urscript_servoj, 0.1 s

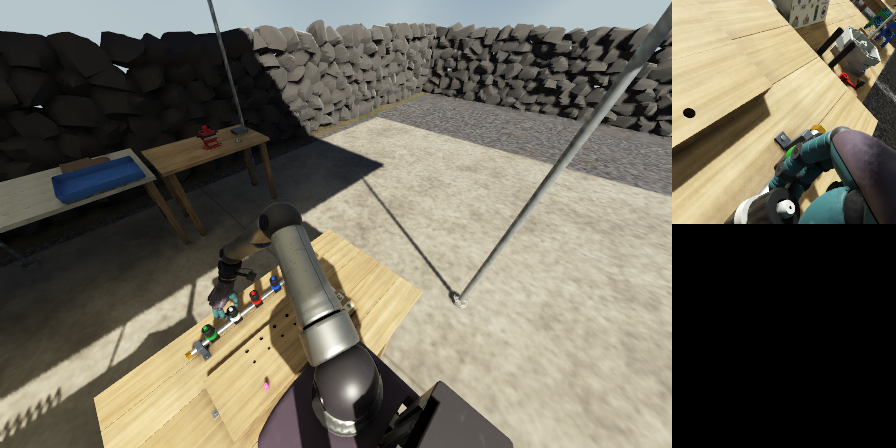R joints 19 71 28 71 7 55 -117, 566 75 70, -1 -3 -100, -29 96 -2, 26, tips 14 25 124, 24 66 125, 6 66 125, -10 40 63, -21 39 57. Torso joints 847. Base. Camera 2 92 887, 51 -53 -68, -72 -69 0
servoj([0.3317, 1.2447, 0.4944, 1.2477, 0.1187, 0.9645, -2.0352])
rq_move(187)
set_thumb([0.014, 0.025, 0.124])
set_index([0.024, 0.066, 0.125])
set_middle([0.006, 0.066, 0.125])
set_ring([-0.010, 0.040, 0.063])
set_little([-0.021, 0.039, 0.057])
set_torso([0.847])
set_base([0.000, 0.000, 0.0000])

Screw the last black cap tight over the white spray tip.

servoj([0.4296, 1.1443, 0.5123, 1.5424, 0.3604, 0.4674, -1.7998])
rq_move(227)
set_thumb([0.018, 0.054, 0.114])
set_index([0.022, 0.053, 0.121])
set_middle([0.005, 0.053, 0.119])
set_ring([-0.010, 0.040, 0.061])
set_little([-0.020, 0.040, 0.055])
set_base([0.000, 0.000, 0.0003])
